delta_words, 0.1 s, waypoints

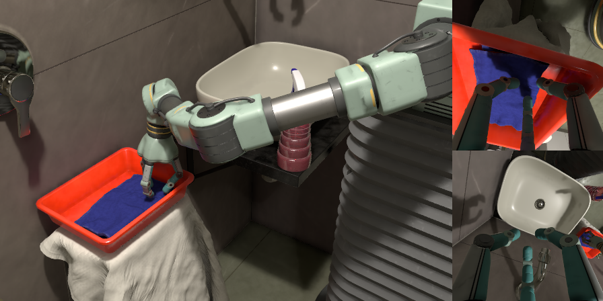R 156 315 1467, 0 100 0, -61 0 -79, 30, tips 0 -23 147, 20 12 147, -20 12 147. L -180 755 1011, -14 99 -8, 98 15 14, 33, tips 0 26 146, 21 -12 146, -21 -12 146. Camera 1482, 0 54 84, 100 1 0

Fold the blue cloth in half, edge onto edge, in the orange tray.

R right 0 tipaway 0 close 1t500500500i500500501m500500501 L left 24 up 6 away 18 cw 5 tipright 5 open 7t500502500i504498500m496498500
